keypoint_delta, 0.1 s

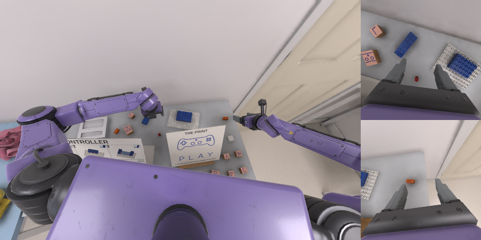R 342 623 323, -12 79 61, 98 0 19, 72. L -142 621 335, -4 98 19, 98 0 19, 72. Base. Head 8 64. Camera 728, 0 90 44, 100 0 0

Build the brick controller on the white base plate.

R500500500 L490499497505500494503500506 B500500500
